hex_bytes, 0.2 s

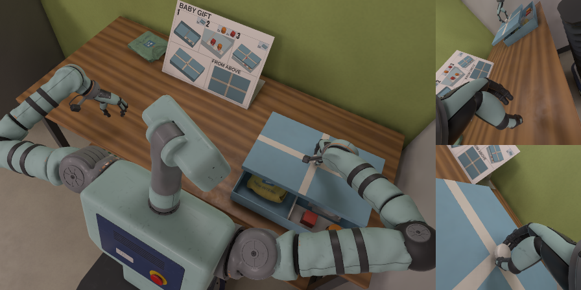R 385 861 532, 2 100 1, 25 -2 97, 24, tips 13 21 104, 19 58 105, 4 58 105. L -306 891 707, 0 100 0, -98 0 -21, 32, tips 13 -17 105, 18 -62 106, 3 -62 105. Base. Camera 994, 5 83 55, 100 -7 0

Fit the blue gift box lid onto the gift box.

834711805800800800E1480080080080080080080080080080080080080080080098D800800800800800800800800800800800800
